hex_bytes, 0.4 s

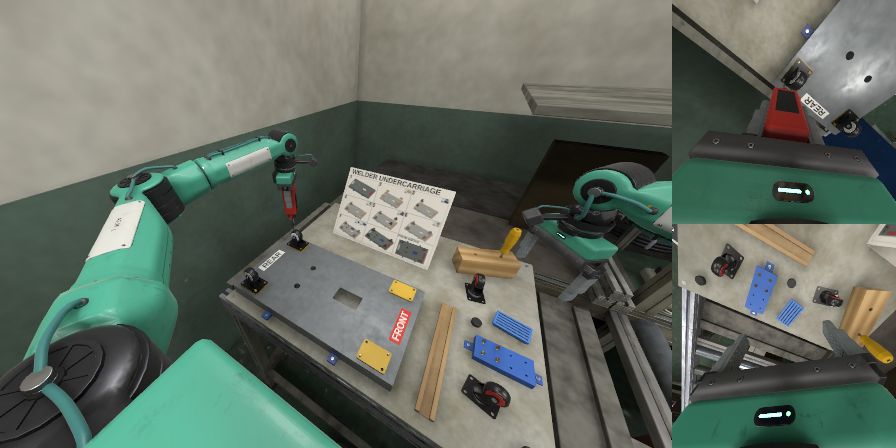R 453 380 331, 1 100 0, -8 0 100, 110. L -166 418 700, 0 100 0, -2 0 -100, 42. Base. Camera 644, 0 60 80, 100 0 0

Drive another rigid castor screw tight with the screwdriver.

8008008008008008000007FF803863800800800B5D800800800
